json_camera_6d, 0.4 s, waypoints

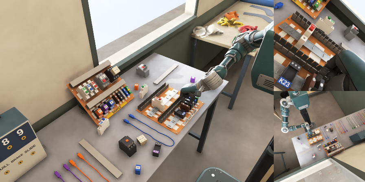R 271 61 1171, 2 75 66, -77 -41 49, 6, tips 15 31 124, 16 61 125, 7 43 74, -10 40 66, -21 40 60. Base. Camera 883, -3 -76 -65
{"arm": {"position": [0.271, 0.061, 1.171], "rotation": [-0.640, 0.516, -0.570, -0.768, -0.408, 0.494], "gripper": 0.006, "thumb": [0.015, 0.031, 0.124], "index": [0.016, 0.061, 0.125], "middle": [0.007, 0.043, 0.074], "ring": [-0.010, 0.040, 0.066], "little": [-0.021, 0.040, 0.060]}, "base": [0.000, 0.000, 0.000]}

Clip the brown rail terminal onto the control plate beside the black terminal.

{"arm": {"position": [0.272, 0.068, 1.178], "rotation": [-0.646, 0.517, -0.561, -0.763, -0.409, 0.501], "gripper": 0.006, "thumb": [0.015, 0.031, 0.125], "index": [0.015, 0.062, 0.125], "middle": [0.007, 0.043, 0.075], "ring": [-0.010, 0.040, 0.065], "little": [-0.021, 0.039, 0.060]}, "base": [0.000, 0.000, 0.000]}
